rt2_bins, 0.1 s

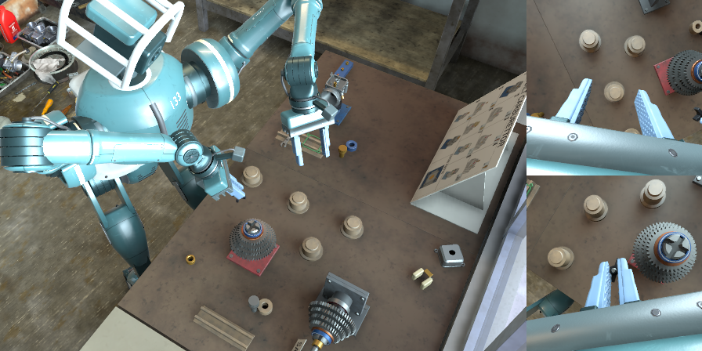R 364 61 152, 23 45 -86, 89 -45 1, 11. L 425 237 206, 40 -11 -91, -27 -96 -1, 57. Base. Camera 973 -362 1172, -47 39 -79, 63 78 0

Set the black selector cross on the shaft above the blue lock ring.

0 140 120 132 128 128 115 240 128 128 128 128 128 128 122 128 128 128
